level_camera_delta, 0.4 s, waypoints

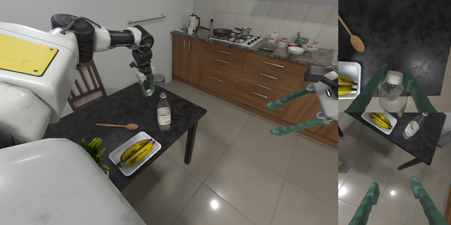R 321 305 325, -32 86 40, 11 -39 91, 70. L -123 498 764, 2 98 20, 71 -15 69, 34. Head 42 41. Camera 744, 0 66 75, 100 0 0

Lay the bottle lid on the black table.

R501499497500500500500 L492508500506504504491
